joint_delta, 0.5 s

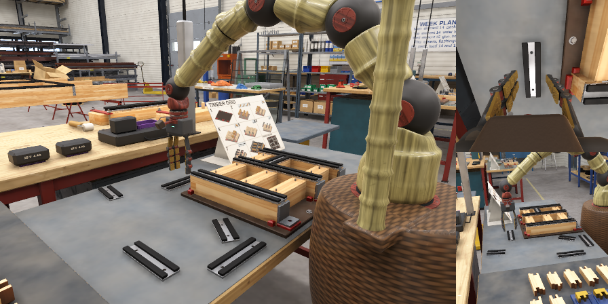R joints -16 35 30 65 0 51 94, 701 200 67, -1 0 -100, -98 -22 1, 63. Torso joints 204. Base. Camera -300 708 436, 78 -56 -27, -58 -81 0

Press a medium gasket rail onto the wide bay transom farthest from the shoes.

R501499503503502491498500 B500500500
